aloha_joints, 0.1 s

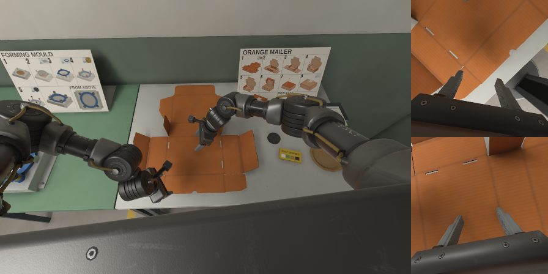R joints 56 12 -90 62 -47 -9 44, 527 -19 34, 4 42 -90, 100 -9 0, 71. L joints 67 23 -125 122 -45 -56 108, 327 126 83, 25 -19 -95, -89 -44 -15, 69. Torso joints 931. Base. Head -7 60. Camera 116 -8 790, 49 -6 -87, -12 -99 0
[1.166, 0.398, -2.174, 2.135, -0.787, -0.972, 1.882, 0.63, 0.972, 0.206, -1.566, 1.088, -0.828, -0.149, 0.776, 0.64, 0.931, 0.000, 0.000, 0.000, -0.120, 1.050]

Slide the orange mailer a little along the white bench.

[1.109, 0.309, -2.210, 2.148, -0.833, -1.107, 1.810, 0.60, 0.960, 0.162, -1.581, 0.975, -0.801, -0.103, 0.725, 0.64, 0.932, 0.000, 0.000, 0.000, -0.122, 1.048]
